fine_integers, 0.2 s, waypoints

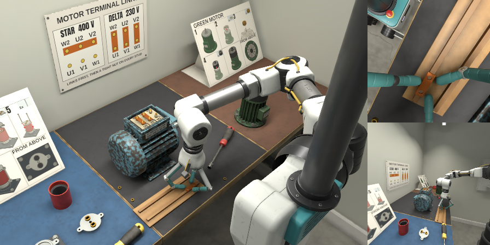R 391 -124 -8, 0 0 -100, 100 2 0, 28, tips 0 -20 168, 18 10 168, -18 10 167. Base. Camera -134 443 947, 54 -54 -65, -67 -74 5
39099,-12411,-832,-21939,-22453,2,2831,0,-2046,16753,1776,1012,16762,-1795,1041,16739,0,0,0

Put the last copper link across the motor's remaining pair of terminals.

39105,-12403,-791,-21940,-22453,0,1876,0,-1519,16753,1303,753,16760,-1381,834,16738,2,4,0
